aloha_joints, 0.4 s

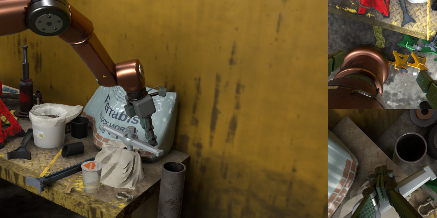R joints -63 137 41 82 100 -32 56, 728 -630 586, 31 -19 -93, -51 -86 0, 0. L joints 115 31 -49 125 113 -106 124, 426 -76 866, 0 0 -100, 0 -100 0, 138. Torso joints 114. Camera -392 -1272 1189, 82 45 -35, 50 -86 8
[2.007, 0.533, -0.850, 2.179, 1.973, -1.852, 2.173, 1.00, -1.100, 2.390, 0.717, 1.423, 1.741, -0.551, 0.974, 0.00, 0.114]

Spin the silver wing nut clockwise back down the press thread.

[2.008, 0.532, -0.850, 2.179, 1.974, -1.852, 2.173, 1.00, -1.094, 2.381, 0.708, 1.438, 1.725, -0.550, 0.986, 0.00, 0.114]
